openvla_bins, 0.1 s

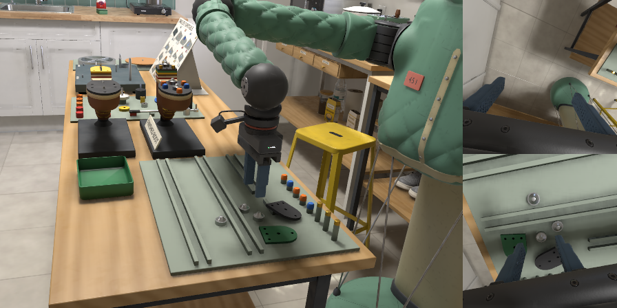R 48 64 927, -7 92 39, -35 -38 85, 49. L 404 -14 494, -7 92 39, -45 -38 81, 110. Base. Camera 1306, 7 -92 -39

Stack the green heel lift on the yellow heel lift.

135 138 122 127 136 131 156 128 128 128 128 128 128 255 128 128 128
